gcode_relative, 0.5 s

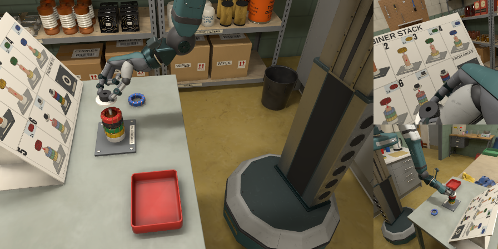R 724 -46 143, 68 48 -56, 57 -82 0, 16, tips 15 23 124, 15 64 125, 7 45 64. Camera 746 594 614, -26 -67 -69, -93 36 0

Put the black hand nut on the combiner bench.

G91 G1 X5.8 Y-88.3 Z-38.0 A0.1 B0.0 C-7.3 S0.8
